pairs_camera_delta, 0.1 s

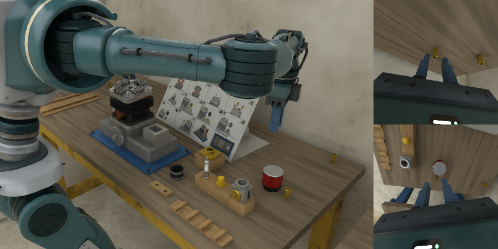R 229 0 886, -1 89 46, 44 -41 80, 28. L -265 -210 1611, 17 58 80, -94 -15 30, 29. Base. Camera 619, 0 -89 -46

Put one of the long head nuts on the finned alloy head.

R: position x=+27 y=+53 z=+3 rotation rx=+0.0 ry=+6.2 rz=+3.2 | L: position x=+0 y=+0 z=+0
